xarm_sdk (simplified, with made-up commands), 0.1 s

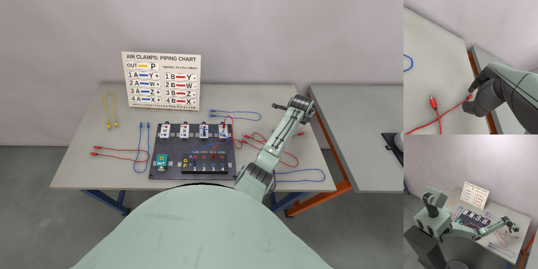R 645 -464 86, -11 -13 -99, 75 -67 1, 14, tips 20 33 149, 21 80 150, 8 52 89, -13 48 80. Base. Head 0 56. Camera 101 0 811, 56 0 -83, 0 -100 0
arm.set_servo_cartesian([645.5, -464.1, 86.1, 179.6, 9.8, 48.1])
arm.set_gripper_position(106)
arm.move_thumb(19.7, 32.6, 148.9)
arm.move_index(20.6, 79.9, 149.9)
arm.move_middle(7.9, 52.2, 89.1)
arm.move_ring(-13.4, 48.5, 79.6)
base.move(0.0, 0.0, 0.0)
head.move(0.1, 56.0)

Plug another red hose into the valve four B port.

arm.set_servo_cartesian([647.0, -484.1, 88.0, 179.1, 11.3, 60.0])
arm.set_gripper_position(94)
arm.move_thumb(19.7, 32.6, 147.9)
arm.move_index(20.6, 78.9, 149.8)
arm.move_middle(7.8, 52.2, 89.2)
arm.move_ring(-13.4, 48.5, 79.7)
base.move(-0.1, 0.0, 0.0)
